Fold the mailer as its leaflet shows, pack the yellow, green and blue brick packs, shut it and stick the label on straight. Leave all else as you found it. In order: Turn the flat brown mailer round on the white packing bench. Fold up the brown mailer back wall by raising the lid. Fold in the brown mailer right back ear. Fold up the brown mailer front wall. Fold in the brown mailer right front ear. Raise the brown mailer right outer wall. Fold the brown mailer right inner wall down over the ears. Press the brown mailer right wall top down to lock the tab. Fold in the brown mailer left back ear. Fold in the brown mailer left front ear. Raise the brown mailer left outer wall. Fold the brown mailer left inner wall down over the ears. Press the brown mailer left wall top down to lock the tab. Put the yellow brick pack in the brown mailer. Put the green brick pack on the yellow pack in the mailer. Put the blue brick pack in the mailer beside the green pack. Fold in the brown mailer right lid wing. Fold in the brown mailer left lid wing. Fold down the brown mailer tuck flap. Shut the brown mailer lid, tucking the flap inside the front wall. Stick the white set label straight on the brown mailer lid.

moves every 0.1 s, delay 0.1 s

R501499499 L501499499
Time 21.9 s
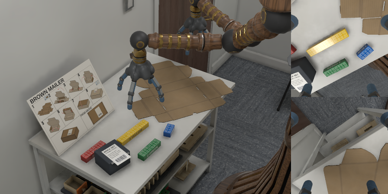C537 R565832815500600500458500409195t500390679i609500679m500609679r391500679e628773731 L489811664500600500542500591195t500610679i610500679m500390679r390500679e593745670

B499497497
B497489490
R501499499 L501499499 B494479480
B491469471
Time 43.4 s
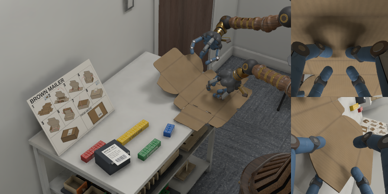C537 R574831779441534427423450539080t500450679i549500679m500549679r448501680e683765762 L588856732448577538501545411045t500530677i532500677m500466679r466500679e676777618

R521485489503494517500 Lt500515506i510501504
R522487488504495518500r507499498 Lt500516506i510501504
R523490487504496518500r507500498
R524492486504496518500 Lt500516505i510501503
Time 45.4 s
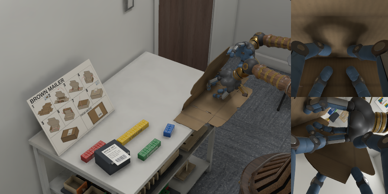C537 R611827755434509425490401497080t500450679i549500679m500549679r452501678e721783736 L588855732448576538501546411049t500534678i535500679m500466679r466500679e676777618

R475489517489501486500
R475491518489501485500r500499500
R475493519490501485500
R476495520491500485500r500499500
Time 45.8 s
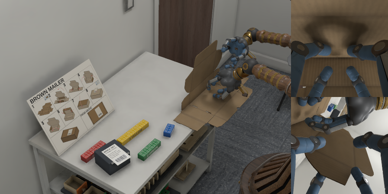C537 R601823763435510425469406514080t500450679i549500679m500549679r451501679e710781743 L588855732448577538501546411049t500534678i535500679m500466679r466500679e676777618

R477498519492500484500 Li508501503
R477501519493501483500r500499500
R477504519493501483500r500499500 Lt500516505
R478504519494502483500
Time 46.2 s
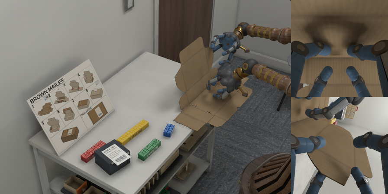C537 R590823771438516423448418525080t500450679i549500679m500549679r451500679e696774753 L588855732448577538501546411049t500534678i535500679m500466679r466500679e676777618

R480506518495503482500
R484508517496503482500t500497500i504500500m500504500r497500500 Lt500515505i508502503
R491508520498503482500t500492500i509500500m500509500r491500500
R500507524499502482500t500491500i510500500m500510500r490500500
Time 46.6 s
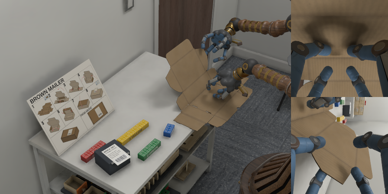C537 R582827780441526424430437534083t500448679i551500679m500551679r449499679e687767762 L588855732448577538501546411049t500534678i535500679m500466679r466500679e676777618

R513508527501500482500
R523511523504496483500 Li507502503
R526518506506491487500
R524524488507486491500 Lt500514505
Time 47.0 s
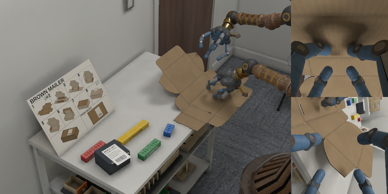C537 R589832790451542423415456530100t500441679i560500679m500560679r440499679e685763770 L588855732448577538501546411049t500534678i535500679m500466679r466500679e676777618

R522529477508484493500
R520526475508485494500 Lt500514505
R513516483505491496500
R504505494 Lt500514505i507502502
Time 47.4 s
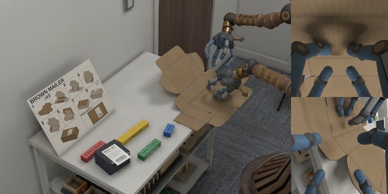C537 R599844781472553420407463507100t500440679i560500679m500560679r440499679e684763769 L588855732448577539501546411049t500534678i535500679m500466679r466500679e676777618

R501500499501499499500
Lt500514505
hold
hold
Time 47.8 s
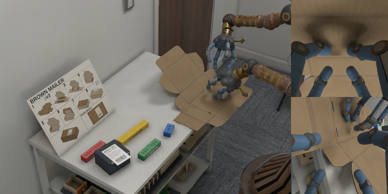C537 R600845781474555420407464505100t500440679i560500679m500560679r440499679e684763769 L588855732448577538501545411048t500534679i535499679m500466679r466500679e676777618

hold
R499499499 Lt500514504
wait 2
R500500499
Li506503501
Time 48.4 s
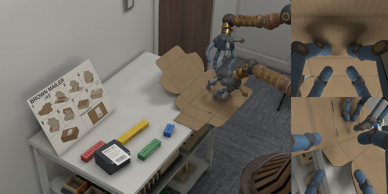C537 R599845781474555420407464505100t500440679i560500679m500560679r440499679e684763769 L588855732448577538501546411049t500534678i535500679m500466679r466500679e676777618

Lt500513504
R494502493
R484508482500501501500
R478510475
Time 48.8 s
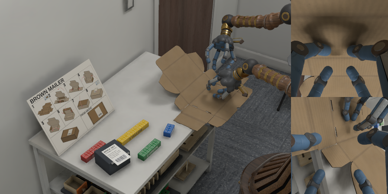C537 R596846778473554420407463506100t500440679i560500679m500560679r440499679e682762769 L588855732448577538501545411048t500534678i535499678m500466679r466500679e676777618

R479507473 Lt500513505
R488498479 Li505504502
R502489486
R512482490 Li505504503
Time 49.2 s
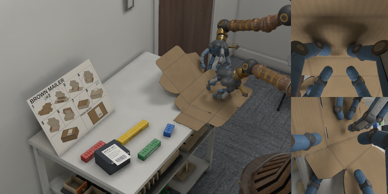C537 R591846769473555421407463506100t500440679i560500679m500560679r440499679e682765763 L588855732448577538502545411048t500533678i535499679m500466679r466500679e676777618

R515480489
R512480485r501500500
R509482481 Li505504502
R505484478r504501499
